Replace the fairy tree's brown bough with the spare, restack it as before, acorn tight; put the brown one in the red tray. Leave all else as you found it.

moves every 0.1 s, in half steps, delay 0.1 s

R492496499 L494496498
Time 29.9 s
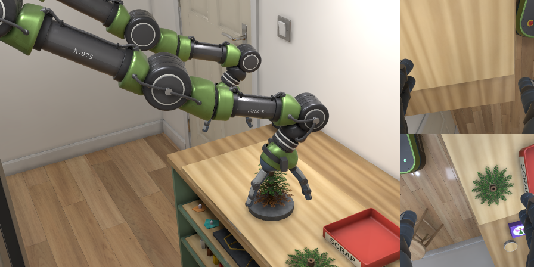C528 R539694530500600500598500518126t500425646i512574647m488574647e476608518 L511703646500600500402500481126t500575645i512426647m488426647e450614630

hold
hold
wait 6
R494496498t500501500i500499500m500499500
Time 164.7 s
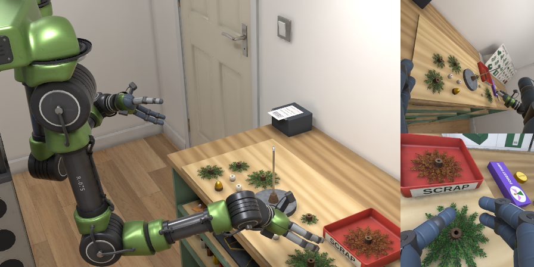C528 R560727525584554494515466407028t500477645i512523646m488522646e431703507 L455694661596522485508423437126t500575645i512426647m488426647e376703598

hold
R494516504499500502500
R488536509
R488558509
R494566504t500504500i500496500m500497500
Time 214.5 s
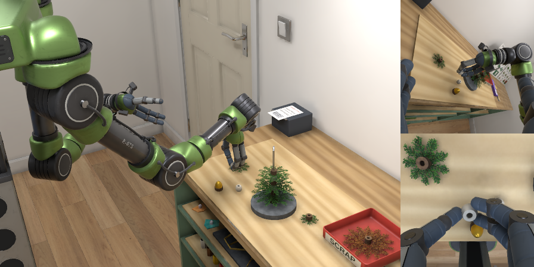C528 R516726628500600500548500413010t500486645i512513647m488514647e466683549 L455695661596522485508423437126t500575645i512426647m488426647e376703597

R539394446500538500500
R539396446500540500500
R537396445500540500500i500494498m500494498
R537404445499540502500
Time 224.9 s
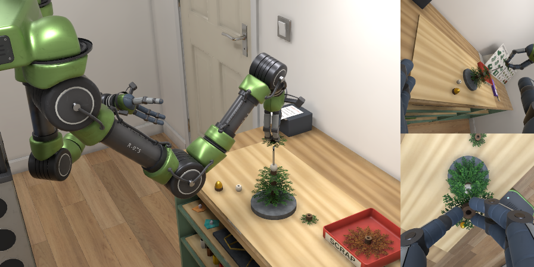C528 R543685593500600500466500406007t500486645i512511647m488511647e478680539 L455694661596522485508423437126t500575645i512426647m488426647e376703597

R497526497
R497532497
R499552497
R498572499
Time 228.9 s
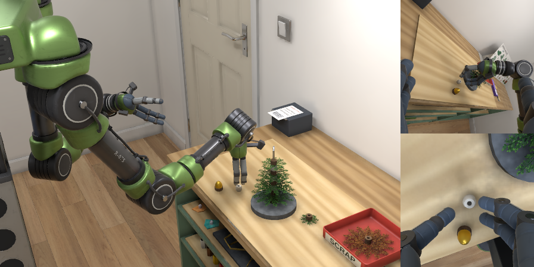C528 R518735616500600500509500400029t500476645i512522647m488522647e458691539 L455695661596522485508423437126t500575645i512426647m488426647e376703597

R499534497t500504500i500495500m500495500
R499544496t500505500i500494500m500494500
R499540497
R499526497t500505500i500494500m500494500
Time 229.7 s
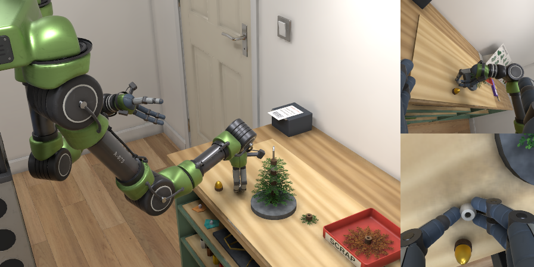C528 R518743616500600500509500400012t500484646i512513647m488513647e457692538 L455694661596522485508423437126t500575645i512426647m488426647e376703597

Rt500505498i500496498m500497498
Rt500508496i500494497m500494497
R499494497t500509496i500493497
R499472497m500494498
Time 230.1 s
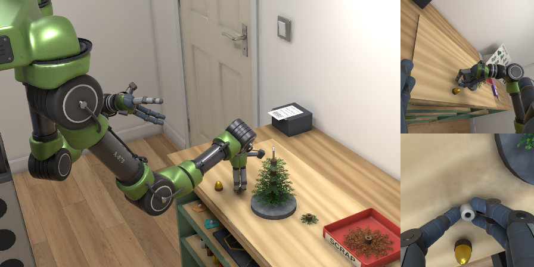C528 R518743616500600500509500400010t500485645i512512647m488512646e457692538 L455695661596522485508423437126t500575645i512426647m488426647e376703597

R499444497
R498412499t500507498
R500390500m500493498
R501376498
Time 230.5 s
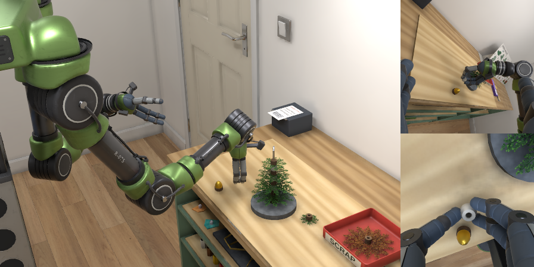C528 R518730616500600500509500400010t500485645i512512647m488512647e458691539 L455694661596522485508423437126t500575645i512426647m488426647e376703597

R505374493
R512374483500506500500
R522380474500512500500
R538388460500522500500
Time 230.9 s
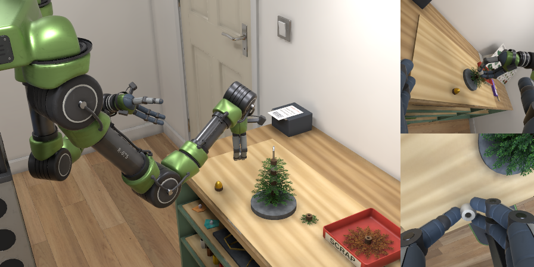C528 R520708614501600501506501400010t500485645i512512647m488512647e463688542 L455695661596522485508423437126t500575645i512426647m488426647e376703597

R550398450499530502500
R557412442499536502500
R562428440498540499500
R564448434498538499500
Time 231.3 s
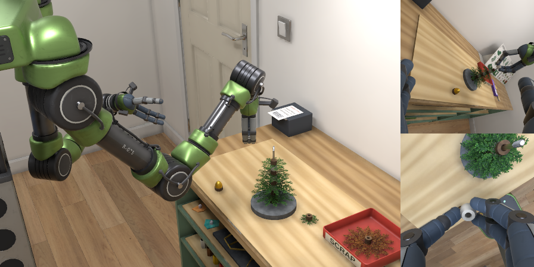C528 R529691605500600500486500401010t500485645i512512647m488512647e470684542 L455695661596522485508423437126t500575645i512426647m488426647e376703597

R564462436500536500500
R554478445500528500500
R540488459500520500500
R522496476498512499500
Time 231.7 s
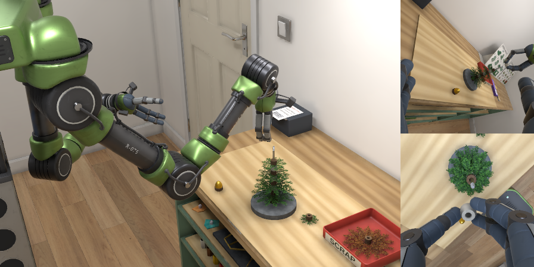C528 R539686595500600500467500405010t500485645i512512647m488512647e475682540 L455694661596522485508423437126t500575645i512426647m488426647e376703597

hold
hold
R498498499
hold
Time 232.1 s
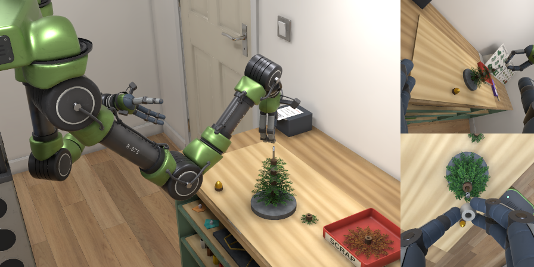C528 R540686594500600500465500406010t500485645i512512647m488512647e476682540 L455694661596522485508423437126t500575645i512426647m488426647e376703597

R501500498
R508506495
R514514490503498499500
R514520490
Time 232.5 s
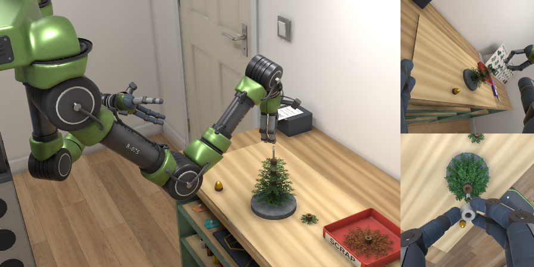C528 R542688593500600500466500406010t500485645i512512647m488512647e476682539 L455695661596522485508423437126t500575645i512426647m488426647e376703597

R507526492
R501536496500500500500
R499550497
R498556499
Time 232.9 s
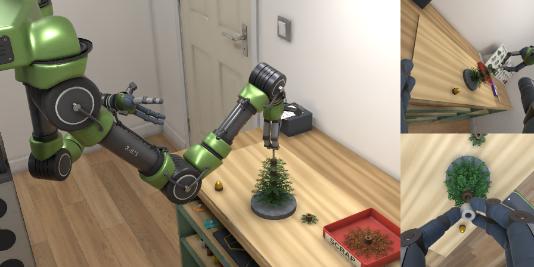C528 R543694592500600500466500406010t500485645i512512647m488512647e474684537 L455694661596522485508423437126t500575645i512426647m488426647e376703597

R498554499t500506498i500495498m500495498
R498534499t500502499i500498499m500498499
Rt500499500i500501500m500501500
Rt500498500i500502500m500502500
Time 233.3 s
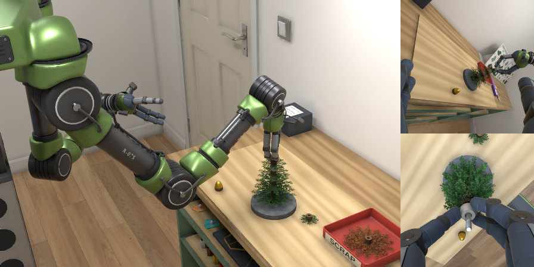C528 R543701592500600500466500406012t500484645i512513647m488513647e472686536 L455694661596522485508423437126t500575645i512426647m488426647e376703597

R498500499t500497500i500503500m500503500
Rt500496500i500504500m500504500
Rt500492500i500509500m500510500
R499498497t500495500m500508500
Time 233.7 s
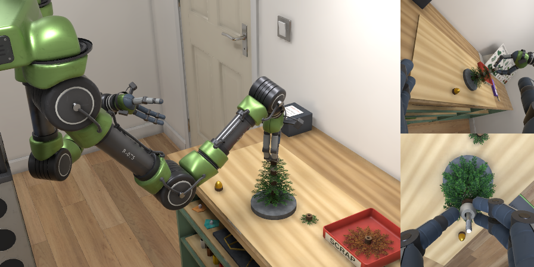C528 R543701593500600500466500406024t500478645i512519647m488519647e472686536 L455694661596522485508423437126t500575645i512426647m488426647e376703597

hold
R499494497t500501500i500501500m500501500
R498472499
R498446499
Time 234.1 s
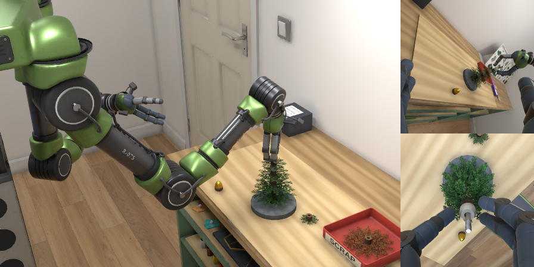C528 R543700592500600500466500406028t500477645i512522647m488522647e472685536 L455694661596522485508423437126t500575645i512426647m488426647e376703597

R501430498
R504428495
R516440485500502500500
R532460471500504500500
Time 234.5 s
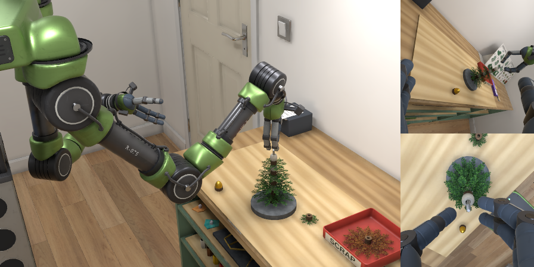C528 R544688592501600500465500406027t500478645i512522647m488522647e477681538 L455695661596522485508423437126t500575645i512426647m488426647e376703597

R555486454500508500500
R574512442500512500500
R578544439500512500500
R570574442500510500500
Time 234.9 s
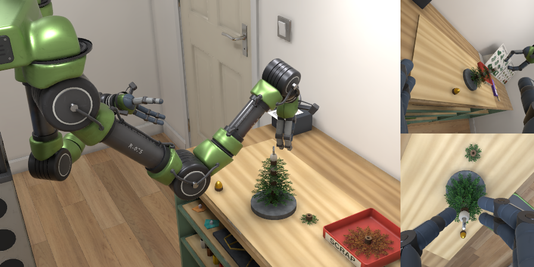C528 R557691582500600500459500409027t500478645i512522647m488522647e482679534 L455694661596522485508423437126t500575645i512426647m488426647e376703597

R555598454500508500500
R542614466501506498500
R531622473501504498500
R525622479501504498500
